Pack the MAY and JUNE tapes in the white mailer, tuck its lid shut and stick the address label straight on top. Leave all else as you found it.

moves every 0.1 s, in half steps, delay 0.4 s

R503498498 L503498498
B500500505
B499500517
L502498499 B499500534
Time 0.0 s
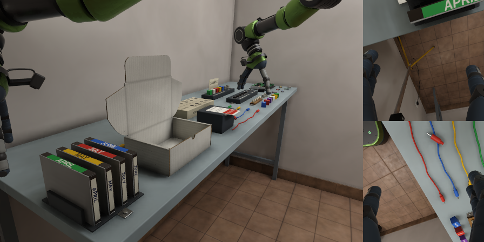C518 R575546510500600500442500581126t500425646i512574647m488574647e603461452 L417546346500600500558500419126t500575645i512426647m488426647e488471340

B498499550
B497499561
B497500567
B497500569
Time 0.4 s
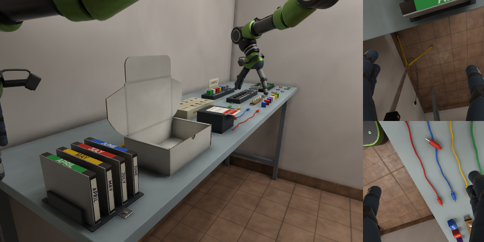C518 R570547509500600500439500580126t500425646i512574647m488574647e601460452 L417546340500600500561500421126t500575645i512426647m488426647e489471337

B498499566
B498499557
B498500544
B499500528
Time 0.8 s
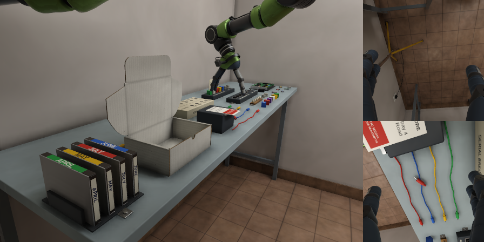C518 R541546500500600500426500567126t500425646i512574647m488574647e583461449 L421546306500600500574500433126t500575645i512426647m488426647e492471318

hold
hold
hold
hold
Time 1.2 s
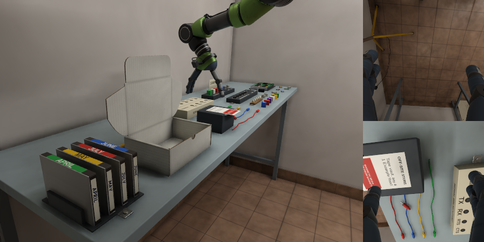C518 R518546488501600500417500555126t500425646i512574647m488574647e566460444 L429547277500600500584500445126t500575645i512426647m488426647e498471299

hold
hold
R489502497507502507500t500504500i500496500m500496500 L496498524501512502500t500496500i500504500m500504500
R474508500513506518500t500506503i500495502m500495502 L486498553502524506500t500494503i500505502m500505502
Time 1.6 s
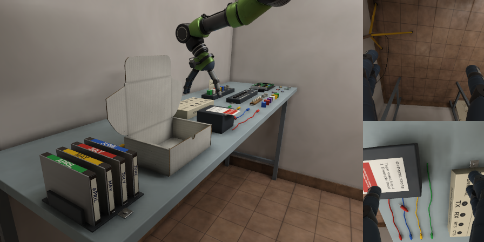C518 R517547487500600500416500554126t500425646i512574647m488574647e564460444 L430546276500600500584500446126t500575645i512426647m488426647e499471297

R462510500518508524500t500503500i500498500m500498500 L481496585503538508500t500497500i500503500m500503500
R460506499520508528500t500507499i500493499m500493499 L479494603503544508500t500492500i500508500m500508500
R460498497520508528500t500508498i500491499m500491499 L483492612503550508500t500492498i500510499m500510499
R462490493518508529500t500509499i500490499m500490499 L490494615503550508500t500491499i500510499m500510499
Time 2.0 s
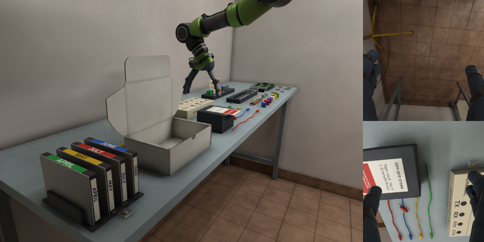C518 R516547487498600502416498555126t500427646i512571647m488571647e564461443 L429546278500600500582500443126t500573646i512428647m488428647e499471297

R469480491517510527500t500510500i500490500m500490500 L496492614503550508500t500491499i500509499m500509499
R473474487514510526500t500507501i500495501m500495501 L502490612503550505500t500493501i500505501m500505501
R478468483513510525500t500502500i500498500m500498500 L509490612502550503500t500498500i500502500m500502500
R484466479510508524500t500507500i500492500m500492500 L516488613501548502500t500492500i500509500m500509500
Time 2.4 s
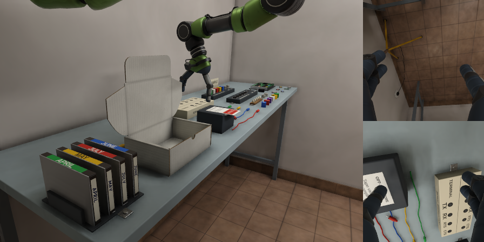C518 R508548487484598513421479557110t500436646i512563647m488563647e568468438 L425546295496600502565504424109t500564646i512438647m488438647e501473305

R491462478509508522500t500510499i500490499m500490499 L524488610500546500500t500499500i500501500m500501500
R499460472507508522500t500510499i500489499m500489499 L532488607500546500500t500490500i500507500m500507500
R503458467506508520500t500511500i500489500m500489500 L539486603499546498500t500496500
R510456463506508520500t500505500i500496500m500496500 L547486601498544497500t500490500i500511500m500511500
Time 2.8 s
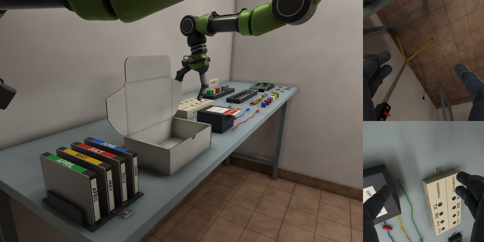C518 R503543485471593523429463559096t500443646i512556647m488556647e574474431 L425545314494600505540507409096t500557646i512444647m488444647e506476312

R509454461506508520500t500515499i500489500m500489500 L551484596497544495500t500490500i500511500m500511500
R510452463507508522500t500506500i500494500m500494500 L556486592497544495500t500489500i500511500m500511500
R510450463505508523500t500512500i500488500m500488500 L555486591498544497500t500489500i500511500m500511500
R510448463506510525500t500506500i500495500m500495500 L554486589497546499500t500488500i500512500m500512500
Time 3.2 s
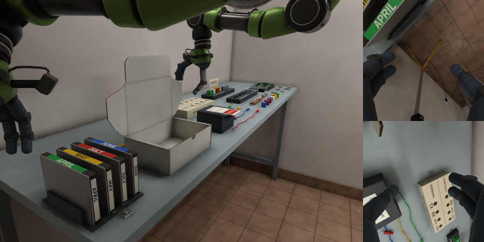C518 R502537481461588528437452561072t500455645i512544646m488544646e581480425 L430543332496600506515506401082t500550646i512451647m488451647e512479319

R510444463504508526500t500515497i500489498m500489498 L554484586497546499500t500488500i500512500m500512500
R512442462506508525500t500505500i500495500m500495500 L556482585498548501500t500493498i500505499m500505499
R514442463505508523500t500509500i500488500m500488500 L558484581498546501500t500497499i500503499m500503499
R514448465504506521500t500502502 L560484576497546502500t500493500i500509500m500509500
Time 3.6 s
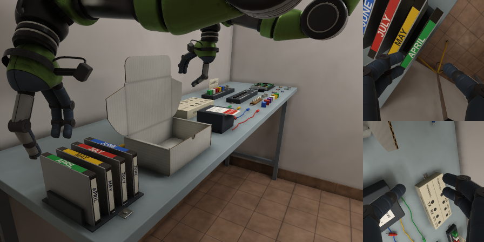C518 R503529475452581533446443562052t500466645i512535647m488535647e589485418 L439541348500600504489504401057t500537646i512464647m488464647e518481324

R510462475502504515500t500503501i500496501m500496501 L556484566496542500500t500498500i500502500m500502500
R506480487t500501500i500499500m500499500 L548486555496536500500t500489497i500508498m500508498
Rt500509497i500494498m500494498 L531490535498524501500t500495500i500505500m500505500
Rt500502500i500498500m500498500
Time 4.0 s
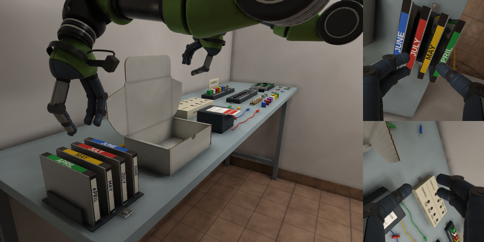C518 R505519469443573538458434562033t500476645i512525646m488525646e597488411 L448538362500600502463502407039t500528645i512472646m488472646e525483327

Rt500505499i500496499m500496499 Lt500499502
Rt500497501i500502501m500502501 Lt500497499i500503499m500503499
Rt500498501i500501501m500501501 L503498498t500486494i500511496m500511496
Lt500496499i500503499m500503499
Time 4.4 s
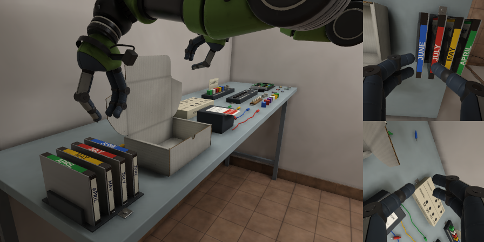C518 R505515467440569540462432562022t500481644i512520646m488520646e601489409 L455536371500600500445500416024t500520644i512479646m488479646e530484328

Lt500491497i500507498m500507498
Lt500507503i500496502m500496502
R503498498 L502498499t500506503
L503498498
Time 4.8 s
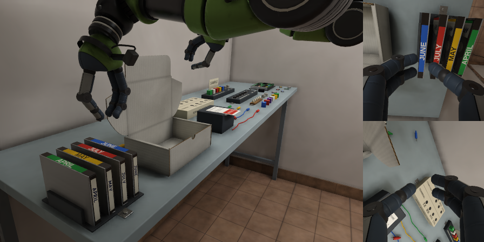C518 R505516467440569539462432562023t500480645i512520647m488520647e601489409 L456536371500600500445500417010t500513642i512486645m488486645e530485328

Li500498501m500498501
L503498498
hold
hold
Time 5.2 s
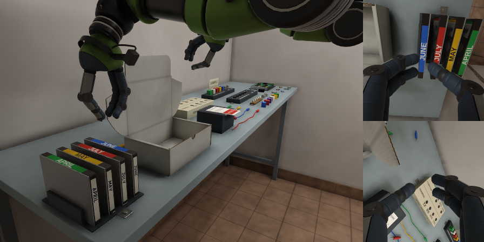C518 R505516467440569539462432562024t500479646i512520647m488520647e601489409 L456536371500600500445500417015t500516645i512484646m488484646e531485328

L500518500
L499538503
L499558503
L499566503499502498500
L500562500
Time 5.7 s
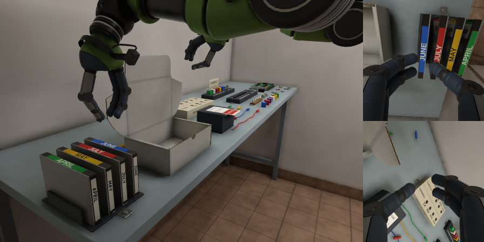C518 R506515467440569539462432562024t500479646i512520647m488520647e601489409 L456536371500600500445500417018t500518646i512483646m488483646e531485328

L500554500
L500542500
L502534499
L502528499
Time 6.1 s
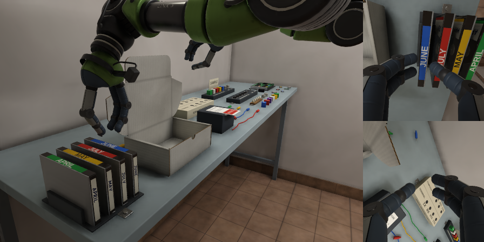C518 R506515467440569539462432562024t500479646i512520647m488520647e601489409 L456545372500600500444500417018t500518646i512483646m488483646e530484329

L502522499t500495500i500504500m500504500
L502514499i500505500m500505500
Lt500495500
Lt500495498i500504499m500503499
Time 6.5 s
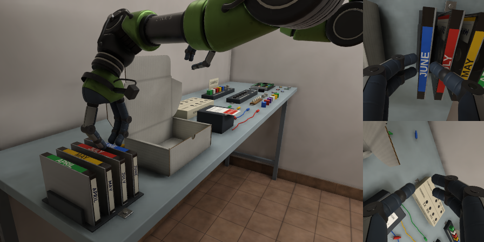C518 R506515467440569539462432562024t500479646i512520647m488520647e601489409 L455553372501600499444500417018t500518646i512483646m488483646e529484330

Lt500484492i500511495m500511495
Lt500475486i500519491m500519491
L502500499t500473485i500521490m500521490
L502488499i500522490m500522490
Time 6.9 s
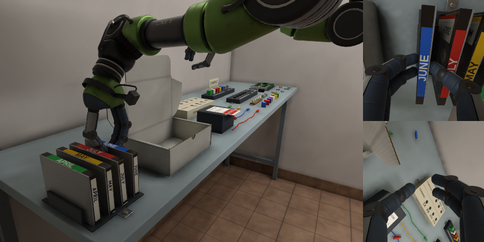C518 R506515467440569539462432562024t500479646i512520647m488520647e601489409 L455555372500600499444500417013t500515646i512485647m488485647e529484330

L502470499t500475486
L503444498
L506420494
L512394490
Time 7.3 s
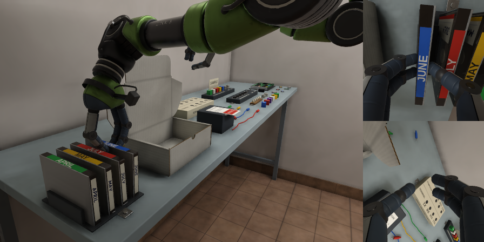C518 R506516467440569539462432562024t500479646i512520647m488520647e601489409 L455555372501600500444500417010t500513644i512485646m488486646e529484330

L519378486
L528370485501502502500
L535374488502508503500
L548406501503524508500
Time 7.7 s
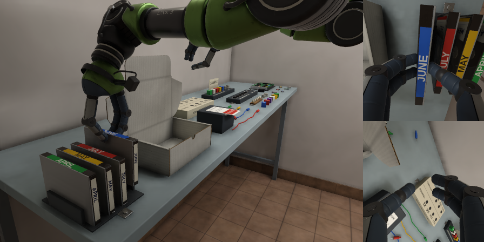C518 R505515467440569539462432562024t500479646i512520647m488520647e601489409 L456546372500600500444500417010t500513644i512485646m488486646e530484329

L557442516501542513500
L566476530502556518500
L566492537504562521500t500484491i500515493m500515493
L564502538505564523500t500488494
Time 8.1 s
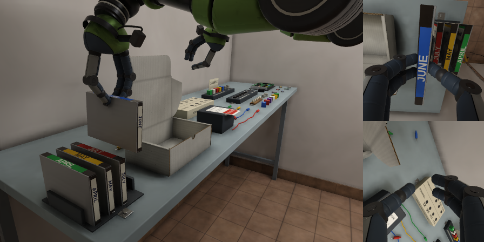C518 R506515467440569539462432562024t500479646i512520647m488520647e601489409 L460525370499600501442500419010t500513644i512485646m488486646e533486326

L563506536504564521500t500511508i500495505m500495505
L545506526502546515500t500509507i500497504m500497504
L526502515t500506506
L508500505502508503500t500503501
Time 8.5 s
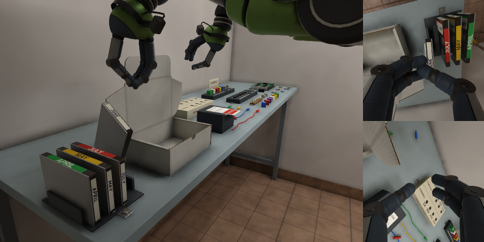C518 R506515467440569539462432562024t500479646i512520647m488520647e601489409 L470521375489599504420494440000t500499638i512496642m488496642e543489321

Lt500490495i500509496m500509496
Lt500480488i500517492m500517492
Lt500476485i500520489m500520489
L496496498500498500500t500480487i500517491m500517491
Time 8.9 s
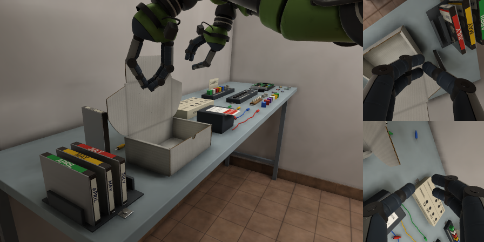C518 R506515467440569539462432562024t500479646i512520647m488520647e601489409 L477521379482598509409487462000t500507645i512493646m488493646e551491313

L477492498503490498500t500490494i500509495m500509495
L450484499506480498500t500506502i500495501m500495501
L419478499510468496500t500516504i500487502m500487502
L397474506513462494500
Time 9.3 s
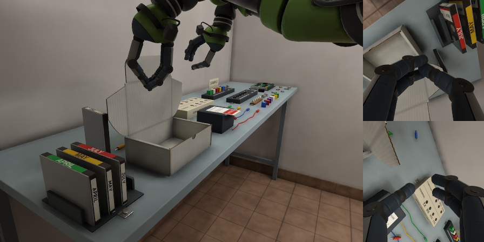C518 R505515467440569539462432562024t500479646i512520647m488520647e601489409 L477522379482598509409487462000t500500641i512498644m488498644e551491312

L387476516513458494500t500516503i500486502m500486502
L389482530513460494500t500508501i500493501m500493501
L397492551510466496500t500508501i500492501m500492501
L411504568508472497500t500506500i500494500m500494500
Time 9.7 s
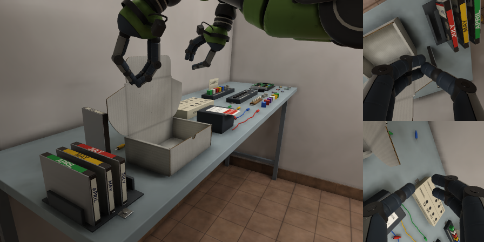C518 R506515467440569539462432562024t500479646i512520647m488520647e601489409 L468519379482598511414490450000t500508643i512492645m488492645e547490317

L423516581506478498500t500505500i500494500m500494500
L440530578506484498500t500504500i500495500m500495500
L462546559504490500500t500503500
L482558539t500503500i500497500m500497500
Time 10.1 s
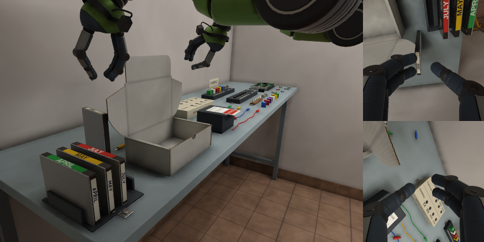C518 R505515467440569539462432562024t500479646i512520647m488520647e601489409 L449517385483598513427497432023t500521645i512481647m488481647e533485329

L497560521
L504550510
L504530502
hold
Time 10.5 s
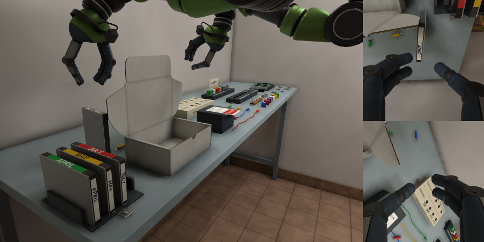C518 R505516467440570539462432562024t500479646i512520647m488520647e601489409 L439523398483598514433500426033t500526645i512475647m488475647e521477341

L502502499
hold
hold
L503516498t500499500i500501500m500501500
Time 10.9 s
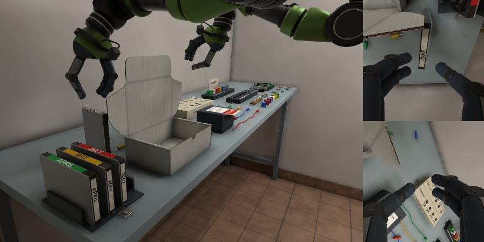C518 R506515467440569539462432562024t500479646i512520647m488520647e601489409 L439531400483597515433500425036t500527645i512474647m488474647e521476342

L503532498500502500500t500495499i500505499m500505499
L503544498t500497500i500503500m500503500
L502546499502502499500t500494499i500506499m500506499
L502542499t500498500i500502500m500502500
L502538499t500495499i500505499m500504499
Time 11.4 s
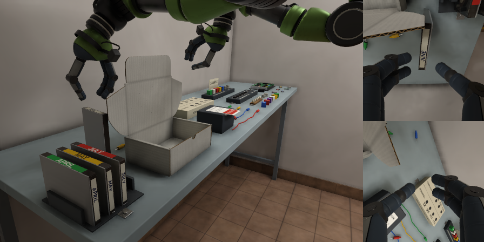C518 R506515467440569539462432562024t500479646i512520647m488520647e601489409 L439532400483597515433500425036t500527645i512474647m488474647e521476342

L502532499t500499500i500501500m500501500
L502528499t500495499i500504499m500504499
L502520499t500502501i500499501m500499501
Lt500496499i500504499m500504499
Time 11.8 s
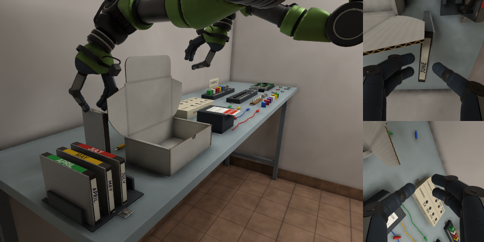C518 R506515467440569539462432562024t500479646i512520647m488520647e601489409 L439540400484597515433500426026t500522645i512479646m488479646e520476343

Lt500502501i500499501m500499501
Lt500498501i500503501m500503501
Lt500498501i500503501m500503501
Lt500496500i500505500m500505500
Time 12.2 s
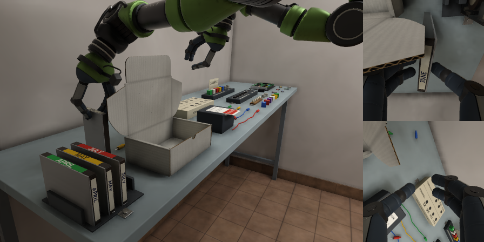C518 R506515467440569539462432562024t500479646i512520647m488520647e601489409 L439545400484597515433500426022t500520645i512481646m488481646e520475343

Lt500495500i500506500m500506500
Lt500495500i500506500m500506500
Lt500499499i500501499m500501499
Lt500489495i500508496m500508496
Lt500479489i500516492m500516492
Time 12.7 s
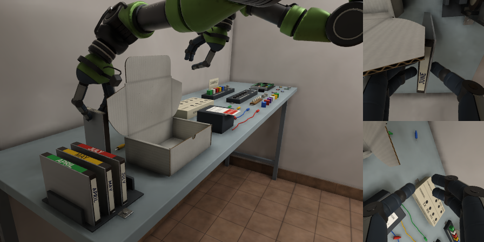C518 R506515467440569539462432562024t500479646i512520647m488520647e601489409 L439545400484597515433500426016t500517645i512484647m488484647e520475343

Lt500473485i500522490m500521490
hold
L501494497t500475487m500521490
L498486497t500476488i500522490
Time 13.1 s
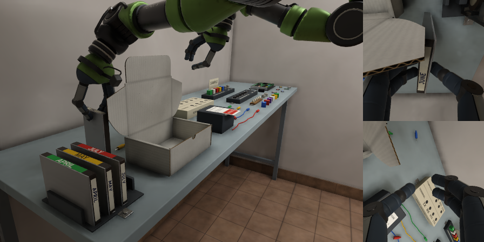C518 R506515467440569539462432562024t500479646i512520647m488520647e601489409 L439545400484597515433500426012t500516645i512486647m488486646e520475343

L497474495
L491456489
L484442482
L479430473
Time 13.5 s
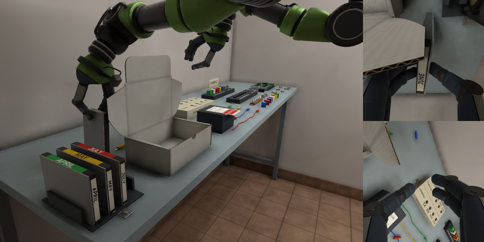C518 R506515467440569539462432562024t500479646i512520647m488520647e601489409 L439545400484597515433501426010t500514644i512487646m488487646e520475343

L483426468500498500500
L499426458500492500500
L519430448500484500500
L544438439498478501500
